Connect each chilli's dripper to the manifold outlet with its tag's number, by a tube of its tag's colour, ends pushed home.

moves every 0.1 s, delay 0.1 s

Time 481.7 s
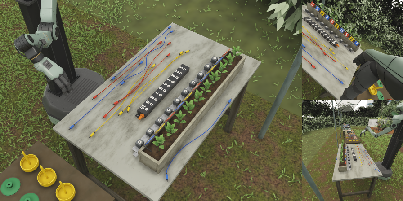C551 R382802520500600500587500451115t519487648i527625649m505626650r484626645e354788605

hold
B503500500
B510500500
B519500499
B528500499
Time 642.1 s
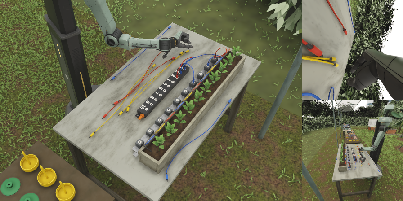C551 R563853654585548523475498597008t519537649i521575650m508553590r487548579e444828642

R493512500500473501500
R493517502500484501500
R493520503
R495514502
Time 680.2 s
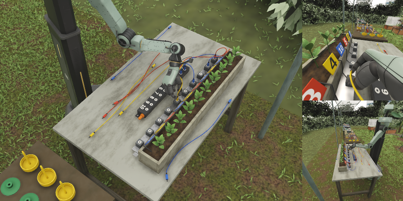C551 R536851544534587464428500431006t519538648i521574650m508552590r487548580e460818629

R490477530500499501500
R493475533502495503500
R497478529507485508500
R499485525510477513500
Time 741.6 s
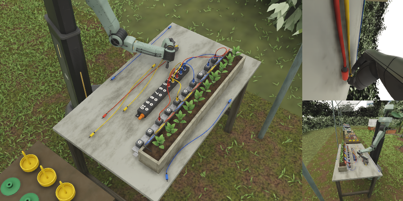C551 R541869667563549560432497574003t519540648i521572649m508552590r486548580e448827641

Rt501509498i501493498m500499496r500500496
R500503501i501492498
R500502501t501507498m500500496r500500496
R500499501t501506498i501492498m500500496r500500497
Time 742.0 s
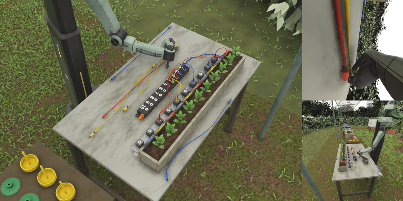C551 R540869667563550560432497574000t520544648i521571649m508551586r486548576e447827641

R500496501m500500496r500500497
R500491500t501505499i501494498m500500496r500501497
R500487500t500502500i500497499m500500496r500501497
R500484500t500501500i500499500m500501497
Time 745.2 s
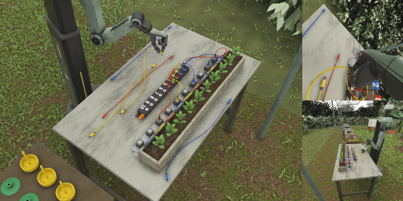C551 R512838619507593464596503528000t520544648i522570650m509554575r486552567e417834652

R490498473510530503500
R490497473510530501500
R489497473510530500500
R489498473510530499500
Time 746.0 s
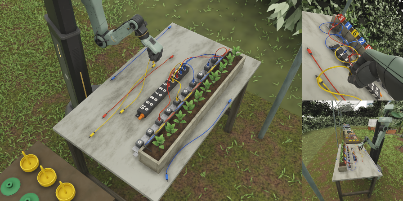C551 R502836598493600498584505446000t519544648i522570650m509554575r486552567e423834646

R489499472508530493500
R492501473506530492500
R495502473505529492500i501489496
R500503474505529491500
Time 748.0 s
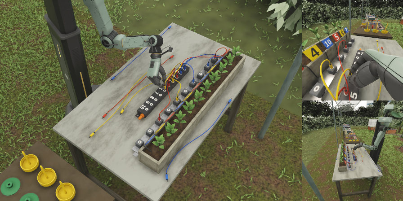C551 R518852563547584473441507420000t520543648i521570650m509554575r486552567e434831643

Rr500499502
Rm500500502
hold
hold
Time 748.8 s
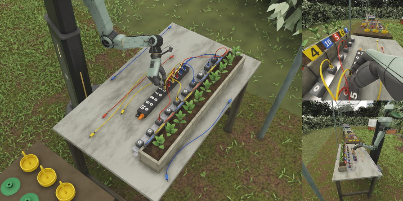C551 R518852563547584473441507420000t520543648i522570650m509554578r486551569e434831643

hold
hold
hold
hold
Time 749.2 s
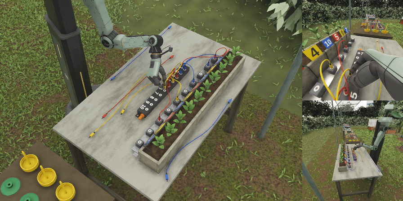C551 R518852563547584473441507420000t520543648i522570650m509554578r486551569e434831643

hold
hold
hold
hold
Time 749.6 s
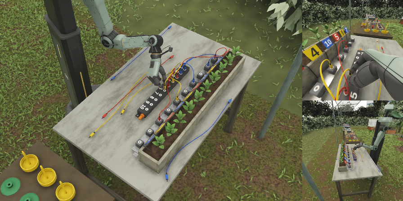C551 R518852563547584473441507420000t520543648i522570650m509554578r486551569e434831643

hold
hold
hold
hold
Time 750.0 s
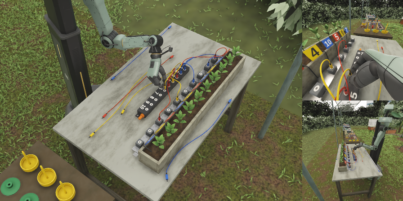C551 R518852563547584473441507420000t520543648i522570650m509554578r486551569e434831643

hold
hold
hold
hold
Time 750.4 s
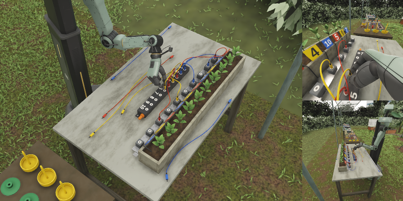C551 R518852563547584473441507420000t520543648i522570650m509554578r486551569e434831643

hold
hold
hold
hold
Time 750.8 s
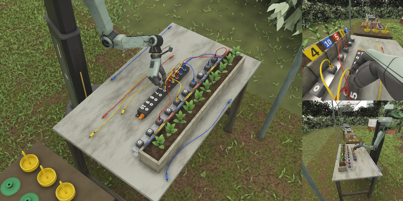C551 R518852563547584473441507420000t520543648i522570650m509554578r486551569e434831643

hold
R500502500501501500500
R500504500502501499500
R500504500
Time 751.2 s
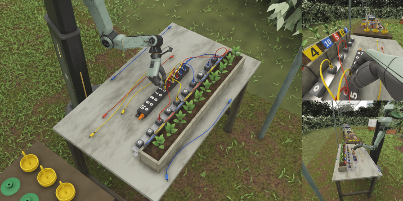C551 R518853563548584474440509420000t520543648i522570650m509554578r486551569e434831642

R500504500
R500504500
R499504500
R499503500
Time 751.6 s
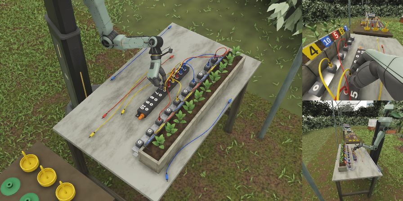C551 R518854563548584474440509420000t520543648i522570650m509554578r486551569e433831643

Rt501506498i500494498m500500499r500500499
Rt501507498i501492497
Rt501509498i501491497m500500498
Rt501512496i502488496r500501499
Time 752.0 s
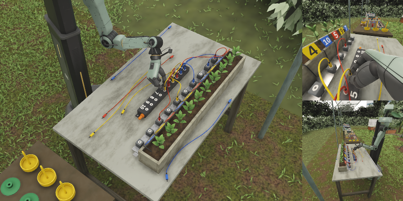C551 R518854562548584474440509420000t520543648i522570650m509554577r486551569e433831643

R500504501t502517494i503484494
R500506501t502517494
R500507500i503483494
R500507500
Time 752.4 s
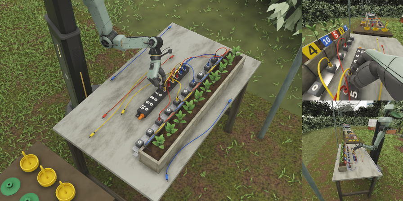C551 R518855563548584474440509420000t521544648i523569649m509554576r486552568e433832643

hold
hold
hold
R501502500
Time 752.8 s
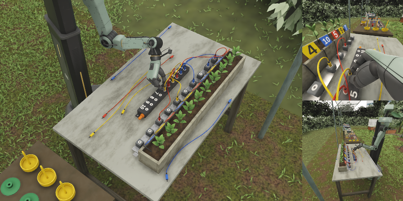C551 R518856563548584474440509420000t521544648i523569650m509554576r486552568e433832643

R501500500t501513496i501487496
R501500500t500504499i500495499
Rt501500500i501500500
Rt501499500i501500500
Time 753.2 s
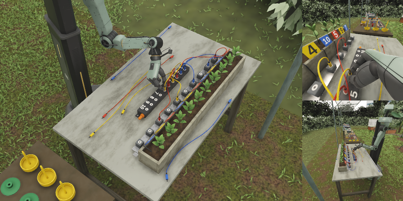C551 R518855563548584474440509420000t520543648i522570650m509554576r486552568e433832643

Ri500501500
Rt500499499
R500500500i500501499
hold
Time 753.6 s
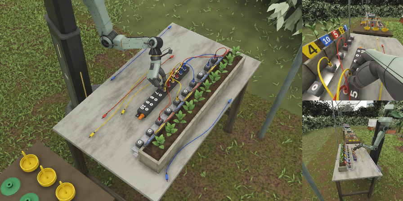C551 R518856563548584474440509420002t521542648i522572650m509554576r486552568e433832643

R500499500500500501500i500500499
R502495500499500503500
R503492499497500504500t499498501i498503501m499499514r500497512
R503491499497500505500t499502500i499499500m499499512r500497511
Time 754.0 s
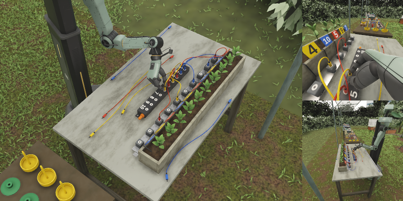C551 R518854562545585472440506420003t521541648i522572649m508553578r486551570e435831642

R503491500497499506500t500507498i500494498m500499506r500498506
R502494500t499498500i499500500m500500503r500500503
R501498500499500501500t499496501
hold
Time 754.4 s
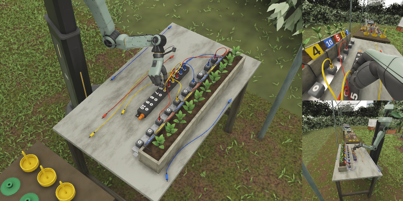C551 R519851562540587470441500420000t520543647i521571649m508552587r486549578e437830642

R500500500t500499501i500501501
Rt500504500i500496500m500500501
Rt500505500
Rt500505500i501495500
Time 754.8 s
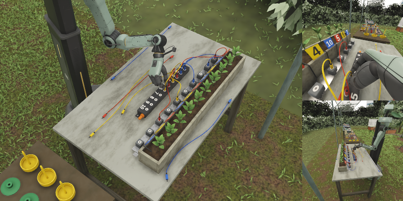C551 R519851562540587470441500420000t519543648i521570650m508552590r486549579e437830642

Rt501504499i501496499m500500499
Rt500499500i500499500m500501500
Rt500501499i500498499
Rt501507498i501492498m500500498r500500498
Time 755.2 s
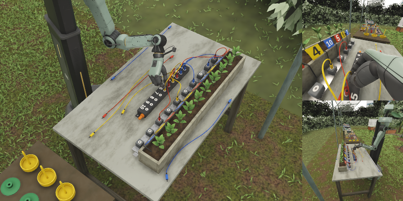C551 R519851562540587470441500420000t520544648i522568650m508553589r486549579e437830642

Rt501515496i502486495m500500496r500500496
Rt502518494i503483493
R500500500t502516495i503484494m500500496r500500497
R500503500t501514495i502486495m500500496r500500497
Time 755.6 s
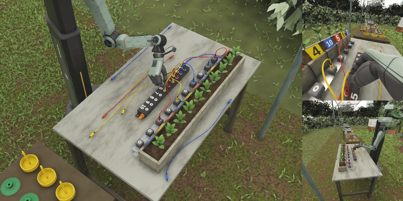C551 R519851562540586470441500420000t520546648i522566650m508553584r486549575e437830642

R499505500t501512496i502488496m500500496r500500497
R499508501t501511496i502489496m500500496r500501497
R499510501t501510497i502490497m500500496r500501497
R499512501t500509497i501491497r500501497
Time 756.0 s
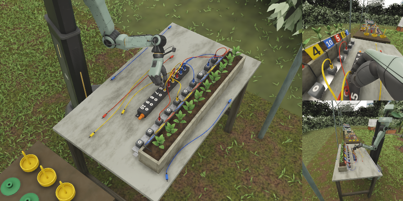C551 R519852562541586469441500420000t521546648i523566650m508553579r486550571e437830642

R499514501m500500497r500501497
R499515501t500508498m500501497r500501497
R499514501i501492497
R499513501
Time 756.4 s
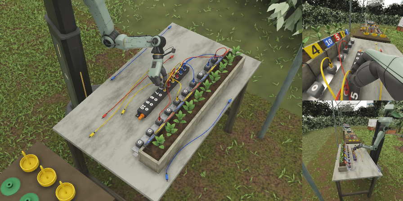C551 R518854562541586469440500420000t522546648i522566650m508554576r486551568e436831642

hold
Rt499509497i502491497r500501499
Rt499510497i502490497
R500511501t499511496i502489496
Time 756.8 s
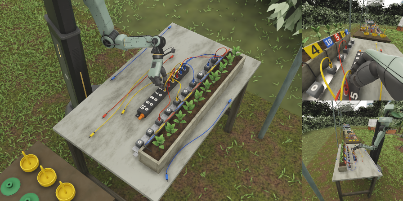C551 R518854562541586469441500420000t522546648i523567650m508554576r486552567e436831643

R501506500t499512496i501488496
R502501500
R501499500
R501499500
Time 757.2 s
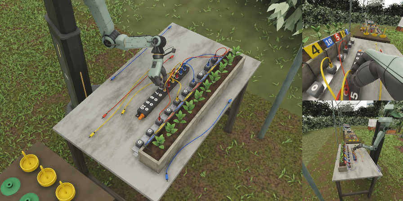C551 R519853562540586470441500420000t520546648i522567650m508554576r486552567e436831642

Rt500507498i501492497m500500502r500499503
Rt500499499i500500499m500500505r500497508
Rt499493500i499506500m500499511r500499509
Rt499493501i499506501m500499507r500498510
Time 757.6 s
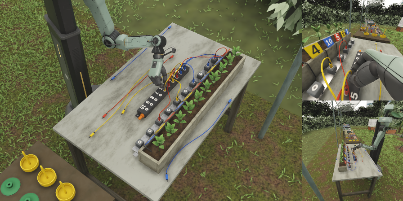C551 R519853562540587470441500420000t520544648i522569649m508553581r486549574e437831642

Rt499493501i499506501
R498499501m500500503
R492493508
R487486516t501500500
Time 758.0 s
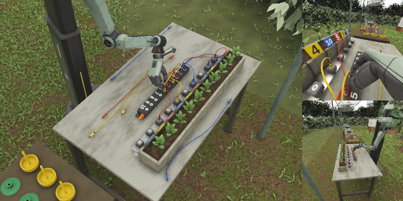C551 R517852564540587470440500420007t519538649i521575650m508553587r486548580e435831643

R485478525m500500502
R485474530501498502500
R483477522505491509500
R481481509509483515500
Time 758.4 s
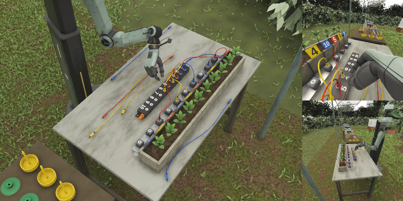C551 R510842575537589475445499416007t520538649i521575651m508553589r486548580e432832646

R479489495510479518500
R478497484508479520500
R479502477506478521500
R481505475505477521500
